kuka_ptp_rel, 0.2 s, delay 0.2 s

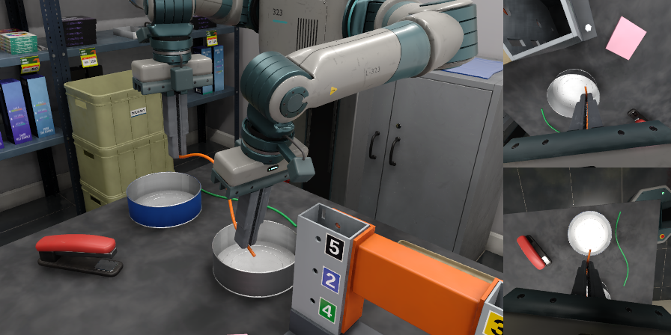R joints 102 -8 -99 53 -75 89 -12, 685 127 162, 0 0 -100, -95 30 -1, 4. L joints 99 38 -107 59 116 -82 94, 741 337 93, -6 -23 -97, 97 -25 0, 4. Torso joints 622. Camera 1197 711 493, -70 -56 -43, -63 78 1

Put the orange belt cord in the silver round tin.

R: PTP_REL {A1 -0.65, A2 0.12, A3 -0.30, A4 0.19, A5 -0.39, A6 -0.59, A7 0.02}
R: GRIP(0.0)
L: PTP_REL {A1 -1.61, A2 -0.19, A3 0.20, A4 -0.34, A5 -0.54, A6 1.23, A7 -0.35}
L: GRIP(0.0)
